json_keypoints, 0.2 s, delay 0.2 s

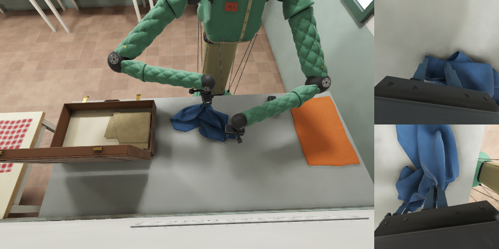R 499 -178 948, 1 0 -100, -98 -17 -1, 5. L 675 -8 833, 0 0 -100, -13 -99 0, 41. Base. Camera 1096 -283 1894, -44 -1 -90, 2 100 -2
{"right": {"points": [497.9, -177.8, 1067.9, 511.1, -175.9, 947.9, 486.3, -180.3, 947.8]}, "left": {"points": [674.6, -8.0, 952.8, 670.9, -38.0, 832.7, 678.8, 22.5, 832.8]}, "base": [0.0, 0.0, 0.000]}

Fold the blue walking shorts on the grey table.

{"right": {"points": [496.0, -175.4, 1066.9, 506.5, -173.9, 947.0, 486.8, -177.3, 946.9]}, "left": {"points": [674.1, -7.0, 950.1, 670.6, -37.4, 830.1, 678.1, 23.1, 830.0]}}
